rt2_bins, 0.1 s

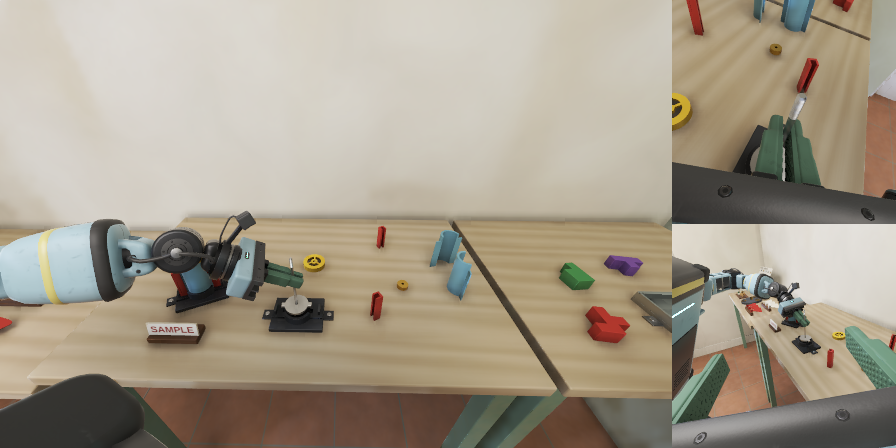R 417 -240 308, -1 100 -7, 99 2 14, 110. L 485 266 109, 52 -69 -51, -80 -60 0, 5. Base. Head 25 33. Camera 193 38 475, 76 36 -54, 43 -90 0

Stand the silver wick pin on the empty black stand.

0 128 128 128 128 128 128 0 128 128 126 128 128 129 255 128 128 128 128 128
